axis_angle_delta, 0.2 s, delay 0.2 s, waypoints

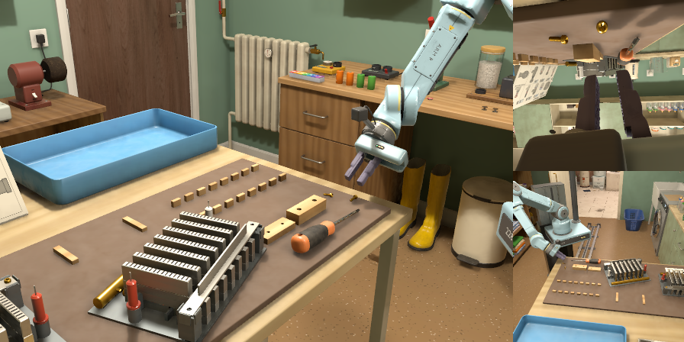R 467 -149 67, 55 60 -59, -79 60 -12, 17. Base. Camera 616 791 476, 4 -92 -40, -100 -5 1

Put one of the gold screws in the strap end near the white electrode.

position: -0.8 -1.1 -2.0; rotation: 0.67 0.47 -0.57 7.6
base: 0.0 0.0 0.0
